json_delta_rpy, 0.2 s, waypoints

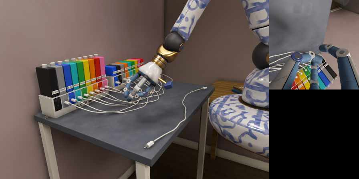R 451 271 102, 40 54 -74, 43 60 68, 23, tips 0 12 126, 20 12 147, -20 11 147. Base. Camera 36 803 352, 57 -76 -31, -81 -59 -4

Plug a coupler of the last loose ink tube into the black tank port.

{"arm": {"position": {"x": -40.2, "y": 25.3, "z": -2.1}, "rotation": {"roll": 1.1, "pitch": -0.2, "yaw": 9.0}, "thumb": {"thumb_x": 0.0, "thumb_y": -0.1, "thumb_z": 0.2}, "index": {"index_x": 0.0, "index_y": 0.8, "index_z": 0.2}, "middle": {"middle_x": 0.0, "middle_y": -0.1, "middle_z": 0.0}}}
